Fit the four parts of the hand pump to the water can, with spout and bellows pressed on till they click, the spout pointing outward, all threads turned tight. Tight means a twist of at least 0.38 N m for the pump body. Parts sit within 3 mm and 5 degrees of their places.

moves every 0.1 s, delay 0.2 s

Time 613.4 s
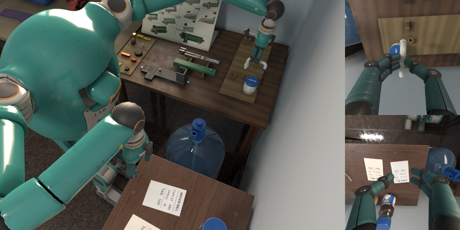C555 R475672329500600500533500594035t500473645i512525647m488525647e422617274 L588694461499600503552499585006t500512645i512489646m488489646e521626491

L464496454499524500500
L464497454499524500500
L464497453499524501500
L465497454499524501500
L465497453499524500500
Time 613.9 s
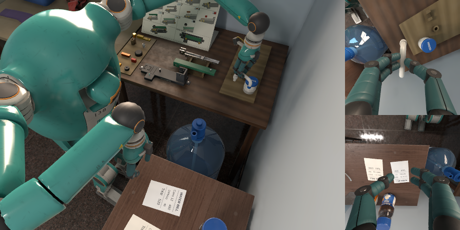C555 R475672329500600500533500594035t500473645i512525647m488525647e423617274 L568691436499600502584500554006t500512645i512489646m488489646e520622491

L464497453499523500500e510501477
L464498454500523500500e511501473
L464497454500524500500e511502470
L464498454499524501500
L464496453499524500500
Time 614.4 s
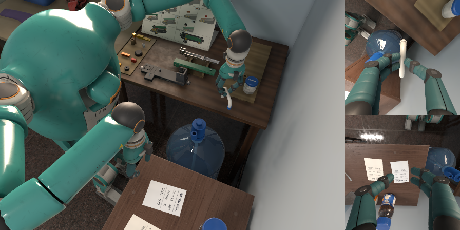C555 R475672329500600500533500594035t500473645i512525647m488525647e423617274 L549689410500600501599500511006t500512645i512488646m488489646e526623480

L465497455500523500500
L469497459499521500500
L474498466499518500500
L481499476500512500500
L487499484500508500500
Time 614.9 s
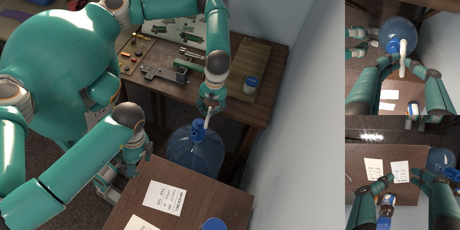C555 R475672329500600500533500594035t500473645i512525647m488525647e423617274 L531688387500600500596500471006t500512645i512489646m488489646e530626460

L494500493
L499500498
hold
hold
hold
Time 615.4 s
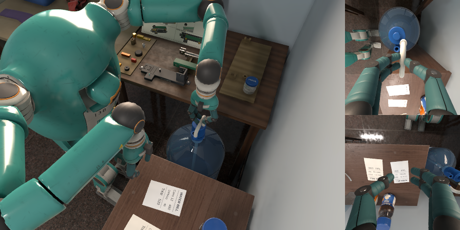C555 R475672329500600500533500594035t500473645i512525647m488525647e423617274 L523687377500600500589500454006t500512645i512489646m488489646e531626452

L493500496500501501500
L485501491
L481502489500501502500
L483504490
L489508493
L495511497
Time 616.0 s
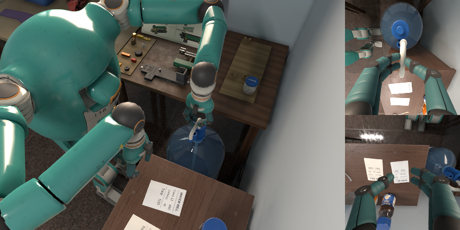C555 R475672329500600500533500594035t500473645i512525647m488525647e423617274 L518688374498600500588501453006t500512645i512489646m488489646e531627448

L499512499
L500511500e500502499
L500511500
L500510500
L500510500
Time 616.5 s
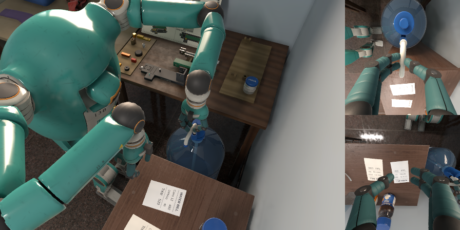C555 R475672329500600500533500594035t500473645i512525647m488525647e423617274 L515693372498600500588502453006t500512645i512489646m488489646e531630445

L500508500
L500505500
hold
hold
L501502501
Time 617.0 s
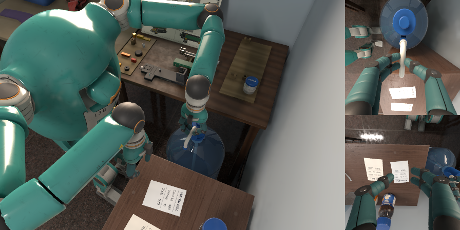C555 R475672329500600500533500594035t500473645i512525647m488525647e423617274 L515698372498600500588502453006t500512645i512489646m488489646e531632445

L501505502
L502507503t500478488i500520490
L502509504
L502511504
L502512504
L502512505t500476487i500519491
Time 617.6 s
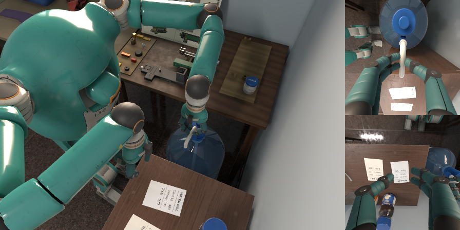C555 R474672329500600500533500594035t500473645i512525647m488525647e423617274 L515698372498600499588501453006t500512645i512489646m488489646e531632446

L502510504
L501507503
L501503501
L500500500
L500499500
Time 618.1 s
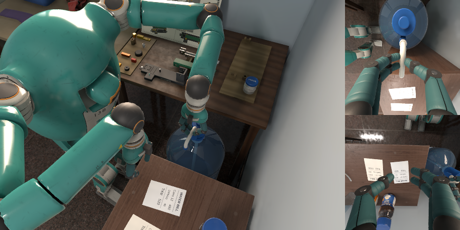C555 R474672329500600500533500594035t500473645i512525647m488525647e423617274 L515699372498600499588501453006t500512644i512489646m488489646e531633446

L500498500
hold
hold
hold
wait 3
L500498500t500488495i500510496m500510496
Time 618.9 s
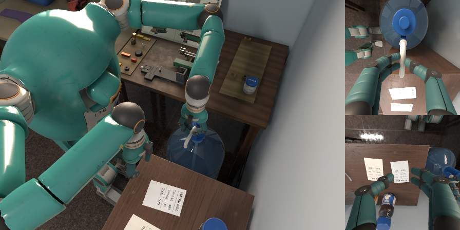C555 R475672329500600500533500594035t500473645i512525647m488525647e423617274 L515698372498600500588502453006t500512644i512488646m488489646e531632446

Lt500501500i500501500m500501500
Lt500501500i500499500m500499500
L500497500t500502500i500497500m500497500
L502490502t500503499i500496499m500496499
L505483506t500508500i500492500m500491500
L515487517t500517500i500484500m500484500
L526496529t500523501i500478500m500478500
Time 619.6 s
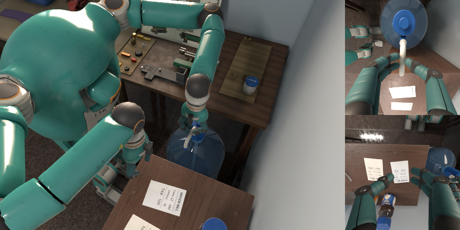C555 R475672329500600500533500594035t500473645i512525647m488525647e423617274 L515697372498600500588502453010t500514645i512486646m488486647e531631446

L533504537t500524501i500476500m500476500
L536507541
L538509542t500509500
L538509542e493496536
L538509542501500499500m500499500e492495532
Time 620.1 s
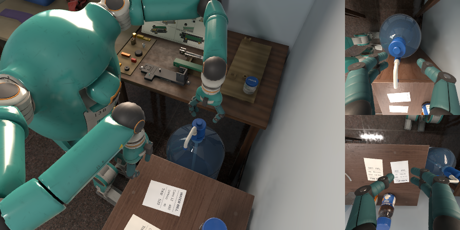C555 R475672329500600500533500594035t500473645i512525647m488525647e423617274 L530694389498600500588502453067t500543646i512459647m488458647e530629463

L538509542e491497529
L538509542
L538509542
L537509542
L537508541500500499500
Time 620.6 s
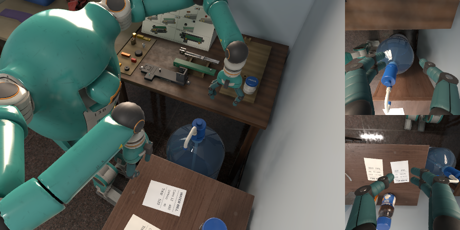C555 R475672329500600500533500594035t500473645i512525647m488525647e422617274 L549698410498600500588502453074t500546646i512455646m488455647e526627481

L538509542
L538509542
L538509542500500499500
L537509540
L533508537
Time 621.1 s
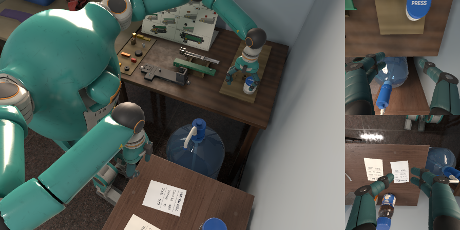C555 R475672329500600500533500594035t500473645i512525647m488525647e422617274 L572704436498600500588502453074t500546646i512455646m488455647e522629488

L529507533
L522505524
L514503515
L507501507
hold
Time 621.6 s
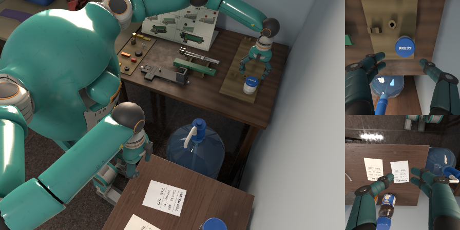C555 R475672329500600500533500594035t500473645i512525647m488525647e422617274 L589708455499600500588501453074t500546646i512455646m488455647e523633486

L500500500
hold
hold
L501510500500500499500t500498500i500502500m500502500
L502520499t500492500i500506500m500506500
L501524499t500497500i500503500m500502500
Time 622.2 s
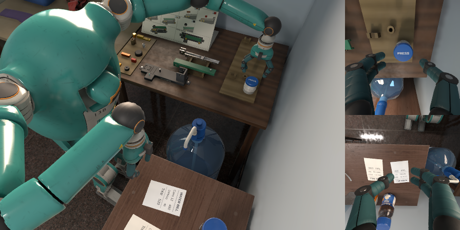C555 R475672329500600500533500594035t500473645i512525647m488525647e422617274 L590708457500600500588500453074t500546646i512455646m488455647e524634486

L501523500t500501500i500500501
L501520500t500503500i500498500
L500517500
L500510500m500499500
hold
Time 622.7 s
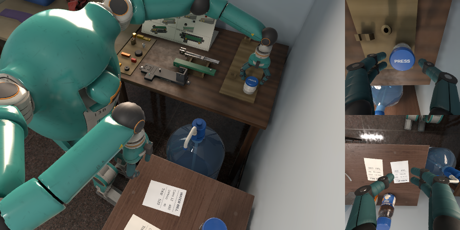C555 R475672329500600500533500594035t500473645i512525647m488525647e422617274 L591721456500600500588500453069t500544646i512457647m488458647e524640483

hold
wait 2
Lt500495500i500505500m500505500
L500499500
Lt500495500i500505500m500505500
Lt500495500i500505500m500505500
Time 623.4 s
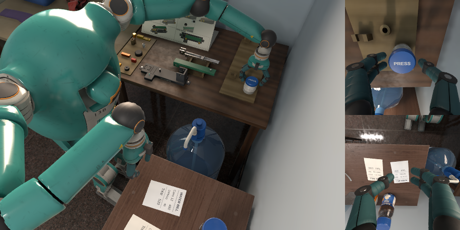C555 R475672329500600500533500594035t500473645i512525647m488525647e422617274 L591722457500600500588500453065t500542646i512459646m488459647e524641482

Lt500495500i500505500m500505500
Lt500495500i500505500m500505500
Lt500500499i500505500m500501500
Lt500495499i500503500m500504500
Lt500484496i500510498m500511498
Lt500474493i500517496m500519496
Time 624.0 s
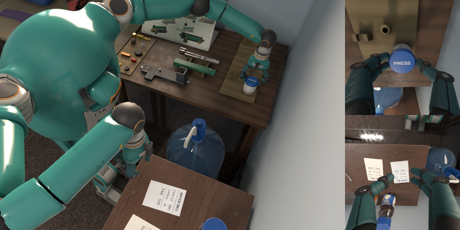C555 R475672329500600500533500594035t500473645i512525647m488525647e422617274 L591722457500600500588500453055t500537646i512465647m488465647e524641482

Lt500473492i500520495m500521495
L500498499t500473492i500521495m500522495
L499489499
L499479500
L499472499e499481507
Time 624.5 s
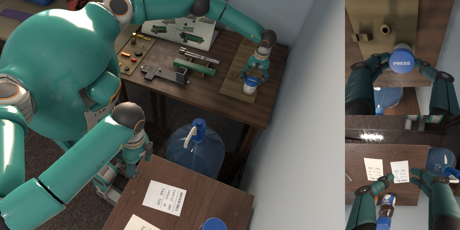C555 R475672329500600500533500594035t500473645i512525647m488525647e422617274 L591722456500600500588500453051t500534645i512466646m488466647e524641482

L497468497
L494461494
L490457489
L481465476
L473477463
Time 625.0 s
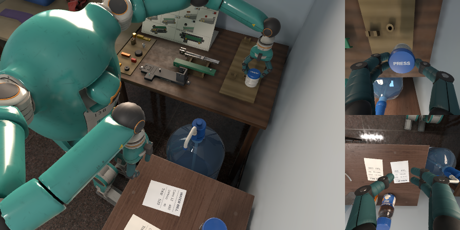C555 R475672329500600500533500594035t500473645i512525647m488525647e423617274 L590708455500600500588500453051t500534645i512466646m488466647e523631487

L468487456
L466492453
L465494451
L465495451
L465495451
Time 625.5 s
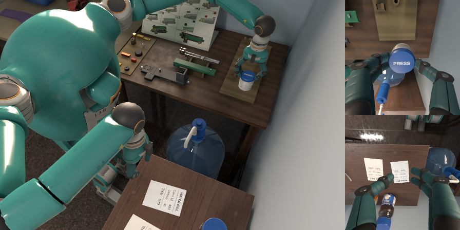C555 R475672329500600500533500594035t500473645i512525647m488525647e423617274 L575694435501600500588500453051t500534645i512466646m488466647e523625488

L465494451e509498476
L464495451e509498473
L465495452
L465495451
L466495452
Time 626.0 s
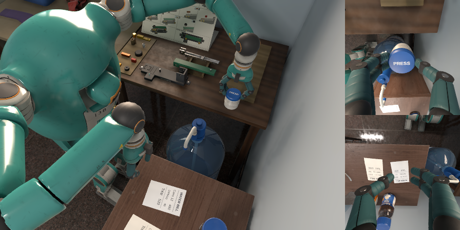C555 R475672329500600500533500594035t500473645i512525647m488525647e423617274 L557691410501600500588500453051t500534645i512466646m488466647e527625476

L467495455
L471495460
L478497470
L486498482
L494499492
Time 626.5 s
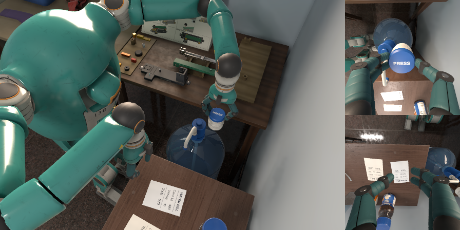C555 R475672329500600500533500594035t500473645i512525647m488525647e423617274 L539688384500600500588500453051t500534645i512466646m488466647e531626456

hold
L500500500
hold
hold
L495500507
L489501515
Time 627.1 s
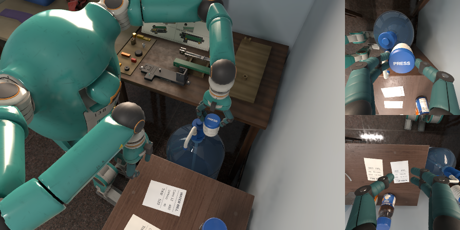C555 R475672329500600500533500594035t500473645i512525647m488525647e423617274 L533687377500600500588500453051t500534645i512466646m488466647e531626452

L486502519500499501500
L486502519
L487503518500500501500e498496518
L488504515
L492508509500500501500
